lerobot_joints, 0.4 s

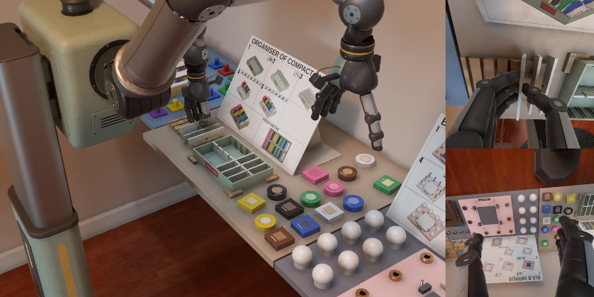R joints 3 137 -4 107 -73 45 21, 390 -501 425, 0 0 -100, 0 100 0, 126, tips 0 -75 145, 23 74 147, 0 74 147, -23 74 147. L joints 96 44 -124 109 -59 -4 -117, 466 237 55, -1 -4 -100, 1 -100 4, 0, tips 0 11 144, 23 -6 146, 0 -6 146, -23 -6 146. Torso joints 778. Base. Camera -323 -1212 1020, 43 72 -55, 85 -53 -3
{"right_j1.pos": 3.1, "right_j2.pos": 137.4, "right_j3.pos": -3.5, "right_j4.pos": 107.0, "right_j5.pos": -73.3, "right_j6.pos": 45.1, "right_j7.pos": 21.1, "right_grip.pos": 100, "right_thumb_x.pos": 0.0, "right_thumb_y.pos": -75.3, "right_thumb_z.pos": 145.1, "right_index_x.pos": 23.0, "right_index_y.pos": 73.7, "right_index_z.pos": 146.7, "right_middle_x.pos": 0.0, "right_middle_y.pos": 73.7, "right_middle_z.pos": 146.7, "right_ring_x.pos": -23.0, "right_ring_y.pos": 73.7, "right_ring_z.pos": 146.7, "left_j1.pos": 96.4, "left_j2.pos": 44.2, "left_j3.pos": -123.8, "left_j4.pos": 109.3, "left_j5.pos": -58.9, "left_j6.pos": -3.7, "left_j7.pos": -117.1, "left_grip.pos": 0, "left_thumb_x.pos": 0.0, "left_thumb_y.pos": 10.7, "left_thumb_z.pos": 143.6, "left_index_x.pos": 23.0, "left_index_y.pos": -6.0, "left_index_z.pos": 145.7, "left_middle_x.pos": 0.0, "left_middle_y.pos": -6.0, "left_middle_z.pos": 145.8, "left_ring_x.pos": -23.0, "left_ring_y.pos": -5.9, "left_ring_z.pos": 146.1, "t1.pos": 778.2, "forward.pos": 0.0, "left.pos": 0.0, "turn_left.pos": 0.0}

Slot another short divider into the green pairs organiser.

{"right_j1.pos": 3.0, "right_j2.pos": 137.4, "right_j3.pos": -3.5, "right_j4.pos": 106.9, "right_j5.pos": -73.2, "right_j6.pos": 45.1, "right_j7.pos": 21.1, "right_grip.pos": 100, "right_thumb_x.pos": 0.0, "right_thumb_y.pos": -75.3, "right_thumb_z.pos": 145.1, "right_index_x.pos": 23.0, "right_index_y.pos": 73.6, "right_index_z.pos": 146.8, "right_middle_x.pos": 0.0, "right_middle_y.pos": 73.6, "right_middle_z.pos": 146.8, "right_ring_x.pos": -23.0, "right_ring_y.pos": 73.6, "right_ring_z.pos": 146.8, "left_j1.pos": 100.8, "left_j2.pos": 44.0, "left_j3.pos": -121.2, "left_j4.pos": 112.4, "left_j5.pos": -63.9, "left_j6.pos": -0.3, "left_j7.pos": -113.4, "left_grip.pos": 0, "left_thumb_x.pos": 0.0, "left_thumb_y.pos": -12.2, "left_thumb_z.pos": 130.6, "left_index_x.pos": 23.0, "left_index_y.pos": 5.1, "left_index_z.pos": 139.9, "left_middle_x.pos": 0.0, "left_middle_y.pos": 6.2, "left_middle_z.pos": 139.4, "left_ring_x.pos": -23.0, "left_ring_y.pos": 7.7, "left_ring_z.pos": 139.5, "t1.pos": 778.2, "forward.pos": 0.0, "left.pos": -0.2, "turn_left.pos": 0.0}
